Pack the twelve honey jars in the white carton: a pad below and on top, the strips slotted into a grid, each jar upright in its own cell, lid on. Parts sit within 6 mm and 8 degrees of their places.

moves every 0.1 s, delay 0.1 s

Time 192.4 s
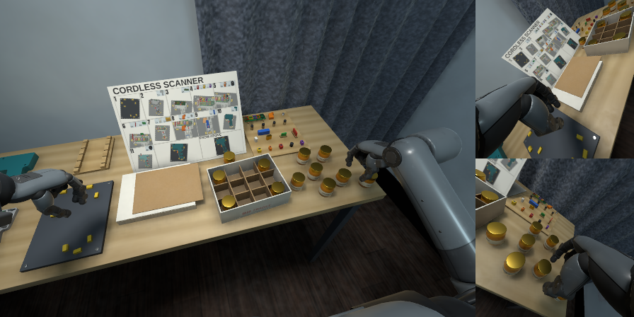C548 R597628355498600500488500599027t517516623i526576625m506544575r487540566e603605247 L403611317500600500470500405020t516471623i525435625m506435625r487460567e376527214

R532510507500508498500
R520507504500505499500
R508504501
R501501500
hold
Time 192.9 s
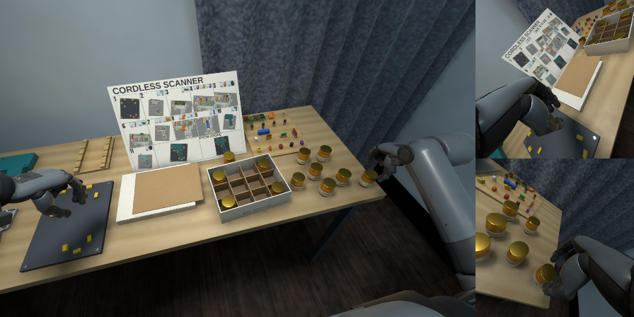C548 R609632358500600499497501600027t517516623i526576625m506544575r487540566e603605248 L403611317500600499470500404020t516471623i525435625m506435625r487460567e376527214

hold
hold
R500500500
R501501501t500497500i501504500
R502503504
R502508505501501500500
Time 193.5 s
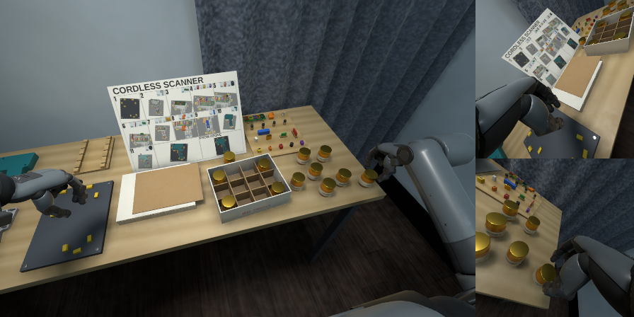C548 R610633359500600499497501600030t517514623i526579625m506544575r487540566e604605249 L403611317500600500470500405020t516471623i525435625m506435625r487460567e376527214

R502514506
R502515504
R501511502
R500507500
hold
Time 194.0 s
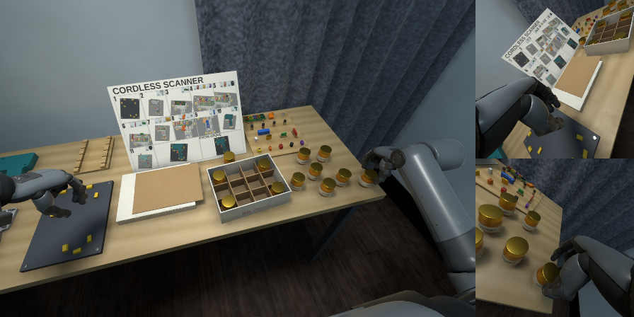C548 R610639360500600500498500600032t517513623i527580625m506544575r487540566e602606249 L403611317500600500470500405020t516471623i525435625m506435625r487460567e376527214

hold
hold
R500500500t500507500i500494500
R500501500t500511500i499489500
Rt500508499i499493499m500500499
Rt501515497i499486496m500500497r500500497
